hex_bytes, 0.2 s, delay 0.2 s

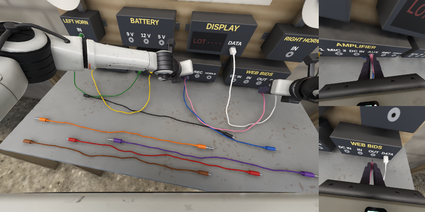R 454 418 391, 12 74 66, 98 0 -18, 11. L 120 421 482, 42 70 57, 90 -41 -16, 12. Base. Head 0 54. Camera 479, 0 81 59, 100 0 0

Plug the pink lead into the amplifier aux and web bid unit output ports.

7FA8107FA800800800FF9800800800800800800FFF800800800800800
